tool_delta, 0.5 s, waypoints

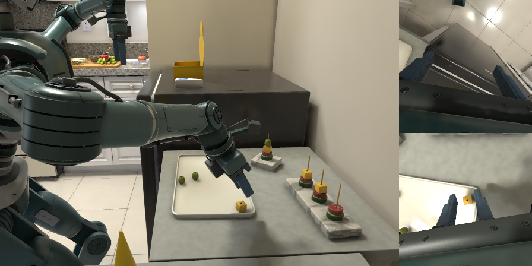R 102 361 611, 46 87 19, 38 0 -92, 32. L -286 122 1097, 0 100 0, -40 0 92, 110. Base. Camera 430, 0 35 94, 100 0 0

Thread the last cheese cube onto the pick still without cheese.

R479498533500500500493 L500500500 B500500500
